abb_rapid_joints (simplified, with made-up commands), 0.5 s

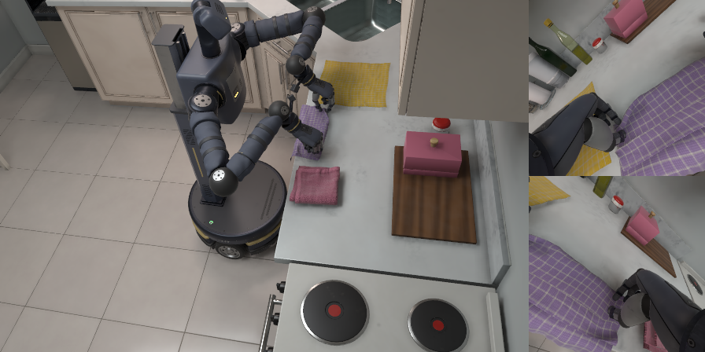R joints 78 63 -66 133 -121 88 -114, 469 -225 925, 2 -1 -100, 100 -2 2, 4, tips 15 33 124, 16 61 125, 6 44 75, -10 40 66, -22 39 60. L joints 98 21 -89 117 60 -93 95, 474 -3 925, 2 0 -100, -100 2 -2, 4, tips 15 -33 124, 16 -60 125, 7 -44 75, -10 -40 66, -21 -39 59. Torso joints 574. Base. Camera 710 -1360 2196, -24 60 -77, 96 24 -11
T_ROB_R: MoveAbsJ [77.6,63.2,-66.5,132.5,-121.2,88.4,-113.9], v10, fine, tool0;
T_ROB_R: g_MoveTo 3.6;
T_ROB_R: Set_thumb [15.1,33.5,124.1];
T_ROB_R: Set_index [15.7,60.5,125.2];
T_ROB_R: Set_middle [6.1,43.6,74.7];
T_ROB_R: Set_ring [-9.6,39.8,66.1];
T_ROB_R: Set_little [-21.7,39.0,60.0];
T_ROB_L: MoveAbsJ [97.6,20.9,-89.3,117.4,60.1,-92.9,94.6], v10, fine, tool0;
T_ROB_L: g_MoveTo 3.8;
T_ROB_L: Set_thumb [15.2,-33.3,124.0];
T_ROB_L: Set_index [15.6,-60.4,125.1];
T_ROB_L: Set_middle [6.6,-43.8,74.7];
T_ROB_L: Set_ring [-9.8,-40.1,65.7];
T_ROB_L: Set_little [-20.9,-39.1,59.2];
Set_torso [574.5];
Set_base [0.0,0.0,0.0];

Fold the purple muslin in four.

T_ROB_R: MoveAbsJ [77.1,65.6,-66.0,137.1,-120.1,88.4,-113.2], v50, fine, tool0;
T_ROB_R: g_MoveTo 9.8;
T_ROB_R: Set_thumb [15.1,27.4,125.3];
T_ROB_R: Set_index [15.6,61.0,125.3];
T_ROB_R: Set_middle [5.4,43.5,74.4];
T_ROB_R: Set_ring [-9.6,39.7,66.1];
T_ROB_R: Set_little [-21.6,39.0,60.1];
T_ROB_L: MoveAbsJ [97.5,19.7,-88.9,122.4,60.8,-97.6,101.0], v80, fine, tool0;
T_ROB_L: g_MoveTo 7.6;
T_ROB_L: Set_thumb [15.3,-30.0,124.7];
T_ROB_L: Set_index [15.6,-61.3,125.8];
T_ROB_L: Set_ring [-9.9,-39.5,65.8];
T_ROB_L: Set_little [-20.7,-39.1,59.3];
